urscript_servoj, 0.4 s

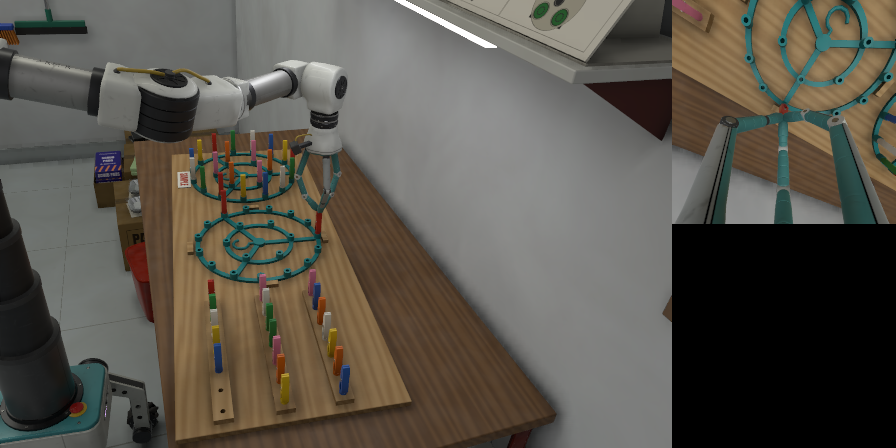R joints 75 7 -83 54 74 -87 -45, 706 -40 102, 0 -3 -100, -3 100 -3, 0, tips 0 -7 199, 6 1 197, -5 1 197. Torso joints 490. Base. Camera 436 -1111 769, 24 81 -54, 97 -24 7
servoj([1.3175, 0.1299, -1.4528, 0.9495, 1.2965, -1.5171, -0.7829])
rq_move(255)
set_thumb([0.000, -0.007, 0.199])
set_index([0.006, 0.001, 0.197])
set_middle([-0.005, 0.001, 0.197])
set_torso([0.490])
set_base([0.000, 0.000, 0.0000])

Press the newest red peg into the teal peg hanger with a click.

servoj([1.3320, 0.1495, -1.4522, 0.9823, 1.3133, -1.5413, -0.7707])
set_thumb([0.000, -0.008, 0.199])
set_index([0.006, 0.000, 0.197])
set_middle([-0.005, 0.000, 0.197])
set_base([0.000, 0.000, -0.0001])
